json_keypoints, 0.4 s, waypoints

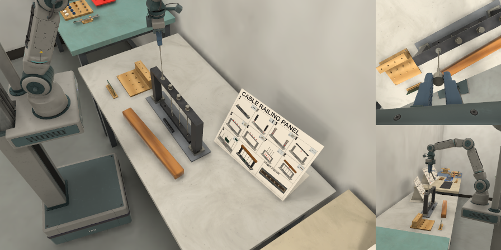R 574 8 437, 1 0 -100, -15 -99 -1, 16. Base. Camera 350 -1079 1220, 19 60 -77, 95 -31 0
{"arm": {"points": [573.0, 7.6, 557.1, 576.5, 26.1, 437.2, 570.9, -9.9, 437.0]}, "base": [0.0, 0.0, 0.000]}

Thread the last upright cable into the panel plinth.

{"arm": {"points": [572.9, 8.0, 448.2, 575.8, 22.0, 328.2, 571.6, -4.9, 328.1]}}
